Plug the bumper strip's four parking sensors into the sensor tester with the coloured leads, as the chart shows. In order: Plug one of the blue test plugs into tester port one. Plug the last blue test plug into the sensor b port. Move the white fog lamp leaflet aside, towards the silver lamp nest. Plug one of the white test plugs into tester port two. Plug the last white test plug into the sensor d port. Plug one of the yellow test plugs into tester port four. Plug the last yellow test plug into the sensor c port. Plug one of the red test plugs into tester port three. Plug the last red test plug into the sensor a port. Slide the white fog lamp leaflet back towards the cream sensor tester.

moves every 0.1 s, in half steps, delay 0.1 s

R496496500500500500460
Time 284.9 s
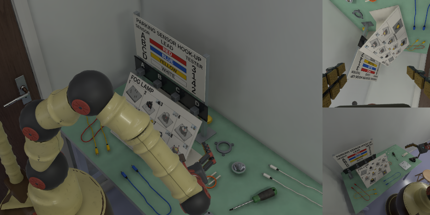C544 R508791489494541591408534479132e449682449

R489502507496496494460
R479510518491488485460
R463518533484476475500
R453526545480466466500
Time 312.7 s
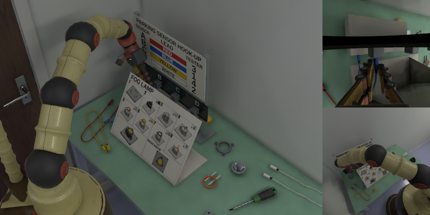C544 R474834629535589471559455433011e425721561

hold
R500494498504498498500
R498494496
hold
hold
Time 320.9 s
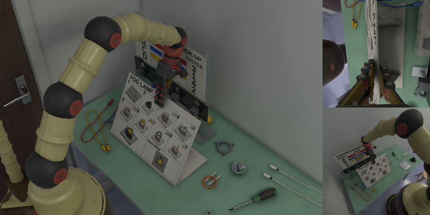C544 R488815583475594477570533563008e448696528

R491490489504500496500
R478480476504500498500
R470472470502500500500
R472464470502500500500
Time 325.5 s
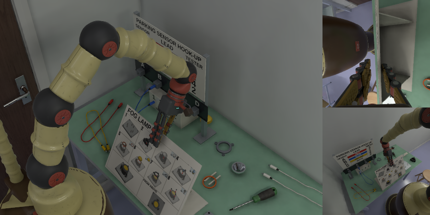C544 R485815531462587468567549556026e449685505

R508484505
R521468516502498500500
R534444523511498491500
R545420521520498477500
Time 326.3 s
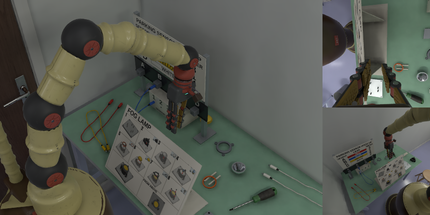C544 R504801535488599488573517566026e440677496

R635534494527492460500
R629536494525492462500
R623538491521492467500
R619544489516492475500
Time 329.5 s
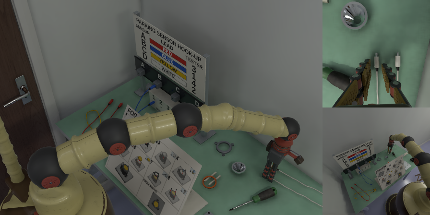C544 R594868528491599507563500578026e506757498

R496512500
R494506500
hold
hold
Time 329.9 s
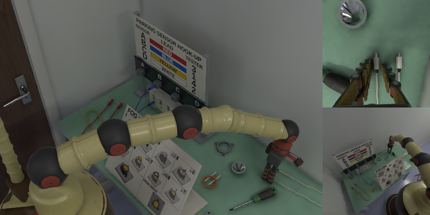C544 R594870528492599507563500578026e506759498

R496502500500500500474
hold
hold
hold
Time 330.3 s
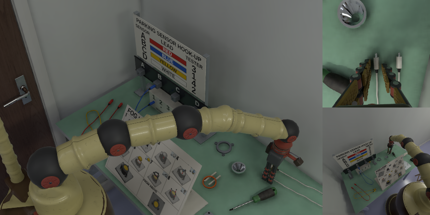C544 R594870528492599506563500578026e506760498

hold
R496502502
hold
hold
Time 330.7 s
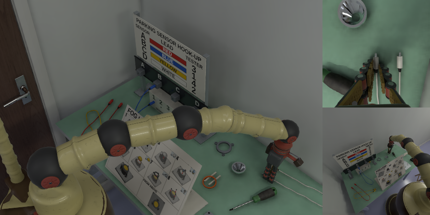C544 R594871527492599506563500577012e506760498

hold
hold
hold
hold
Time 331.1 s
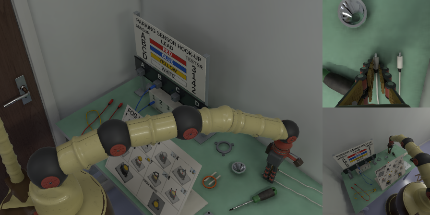C544 R594871527492599506563500578012e506760498

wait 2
R496474504500504496500
R498442506501508492500
R499400508501514486500
R497378508503518484500
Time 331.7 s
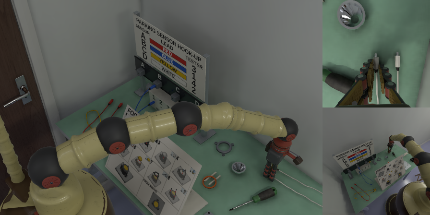C544 R595866528495600507565498576011e505753498

R499366508503522482500
R499366510503524484500
R503366512505526486500
R503368514507530486500
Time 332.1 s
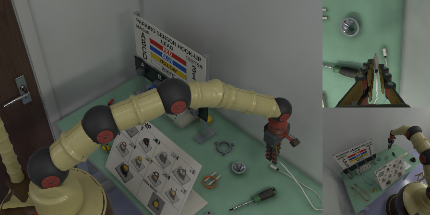C544 R595840530509599509575487565011e496728497

R503366514509532487500
R501366516511534487500
R503364518513536489500
R502366520515538489500
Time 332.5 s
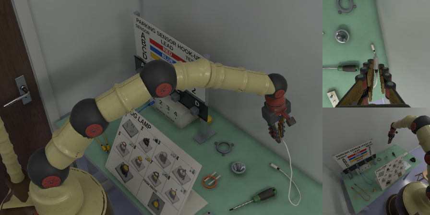C544 R596809534523597513587474541011e483707495

R502368520517538489500
R502368520519538489500
R503366518519536489500
R501366518521536490500
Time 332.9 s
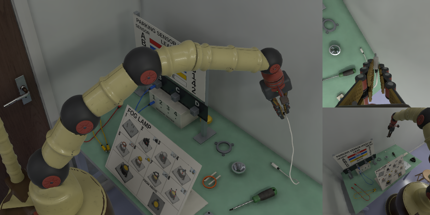C544 R597785537533593516592465515011e476698494

R501366518521536490500
R503366518523536490500
R502366520525534492500
R500368520525534492500
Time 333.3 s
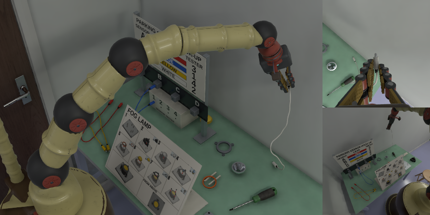C544 R598754541546586520588457481011e466688492

R492368521525534494500
R476374524526534496500
R443392532526532502500
R411418539523530510500
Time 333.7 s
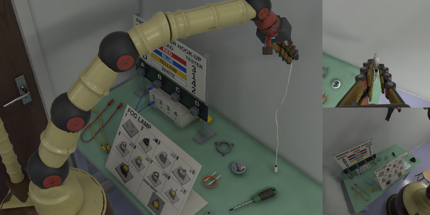C544 R596728546554581523578461452011e458682492

R387450540517526517500
R375478541512520523500
R373500539508516525500
R373508537506514527500
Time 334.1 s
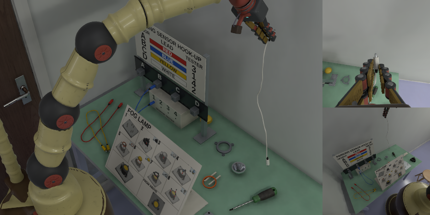C544 R572719555549584524572477434011e443674491

R373516535506514527500
R375524533506514527500
R383546529504512524500
R396568524502510520500
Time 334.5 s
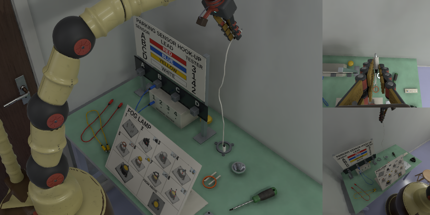C544 R549723562539589523567490427011e434670489

R423598516501506514500
R445614510501504510500
R453622510
R449616516502500506500
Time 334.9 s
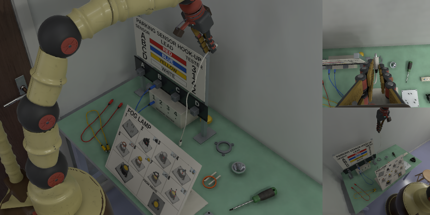C544 R532742567531592522564498423011e427669488

R436608523502498506500
R427600531502498506500
R421592538502498506500
R418588544501498508500
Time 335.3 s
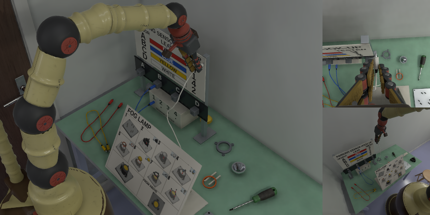C544 R518768574527594523564501423011e425671491

R418586548501498510500
R422590548501498510500
R426590549503498512500
R430594551505496516500
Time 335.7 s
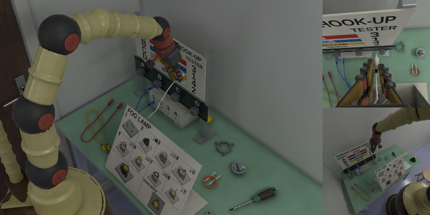C544 R503785583522595523564504423011e426673496

R438598553506496523500
R446602554506496525500
R454604555506496527500
R462606553508496527500
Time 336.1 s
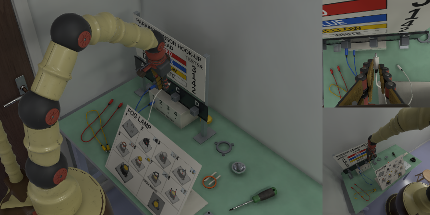C544 R488809597506596526564517425011e434683512

R468610550508496525500
R473616544507496519500
R481618537505498510500
R486618531504500506500
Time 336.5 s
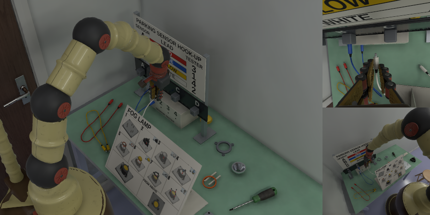C544 R482830606491595529563528428011e442694524

R484612531504500502500
R479602533
R482574531
R486546523
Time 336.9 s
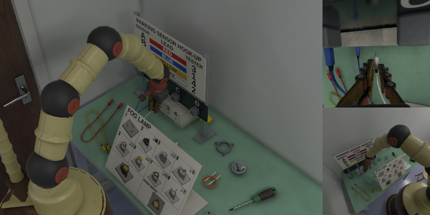C544 R479855614488595530562531428011e447711536

R493518512
hold
hold
hold
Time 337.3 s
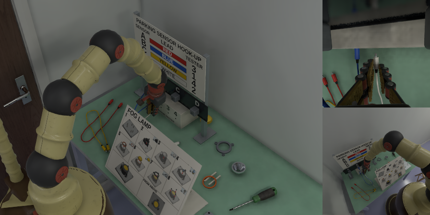C544 R477862617488594531562531428011e447716540

R500498498
R502498498
R502496496
hold
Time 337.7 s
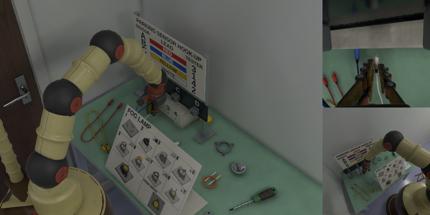C544 R477862617488595530562531428011e447716540

hold
hold
hold
hold
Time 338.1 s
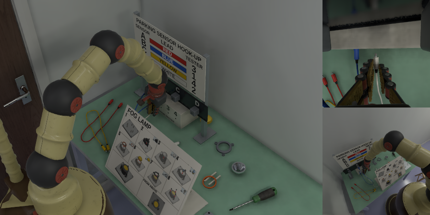C544 R477862617488594531562531428011e447716540

hold
R502496498
R504496502
R506494504
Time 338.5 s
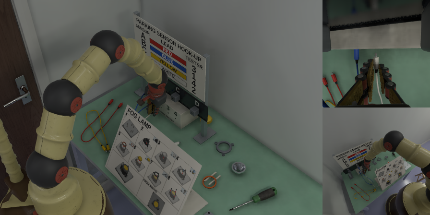C544 R477862617488594531562531428011e448716540

R508494505
R508494505
R508494505
R508494505
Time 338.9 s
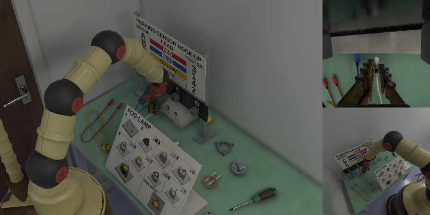C544 R479861619488595530562531428011e448717541

R510496505
R510496505
R510496507
R512496507
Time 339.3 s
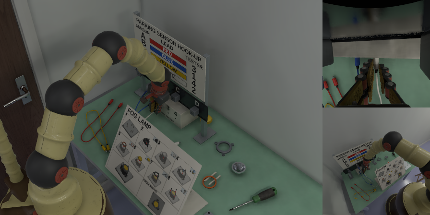C544 R480861620488595530562531428011e449718541

R513494509
R515494511
R515494511
R513494509
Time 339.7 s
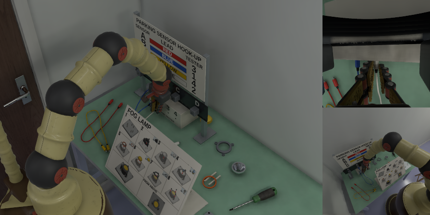C544 R481861621487595530562531428011e450719542

R515494511
R517494513
R521492516
R500498498500500500500
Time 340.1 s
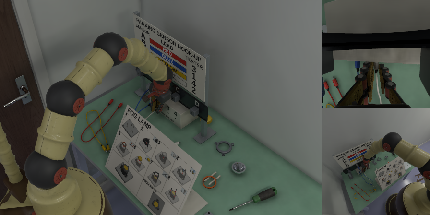C544 R481861621486595529563531428011e451720542

R500496498502502496500
hold
R502496498502502498500
hold
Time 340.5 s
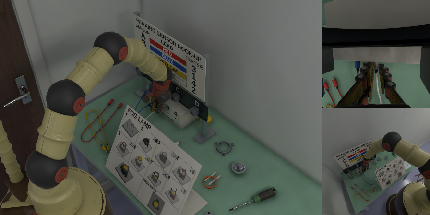C544 R481861621487595529563531428011e450718542

hold
R500494498502502496500
R498494496
hold
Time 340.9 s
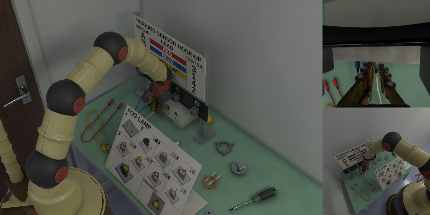C544 R481861621488595530562531428011e449718541

hold
R500494496500500500515
hold
hold
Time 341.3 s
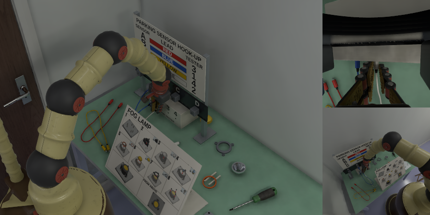C544 R481861621488595530562531428011e449718541

hold
R498496496
hold
R499486492
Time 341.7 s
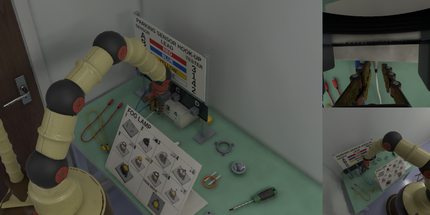C544 R481861621488595530562531428027e449718541

R500462478
R509438457498506494500
R525426432495514484500
R537434411489522481500
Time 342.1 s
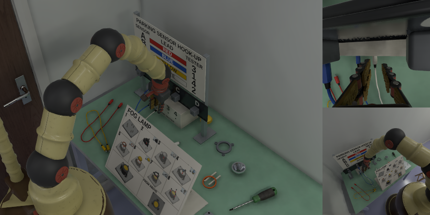C544 R482855616490595530562529427027e448711537

R546456395481528483500
R549488385477532488500
R549516385474534494500
R540544393476532498500
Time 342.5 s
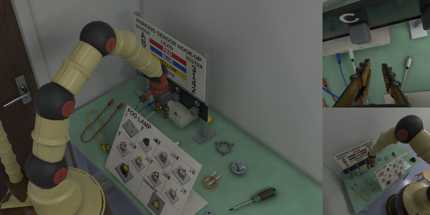C544 R492846593507598518547513413027e446699526

R533566414480526498500
R518574441484518499500
R508562471
R501540488
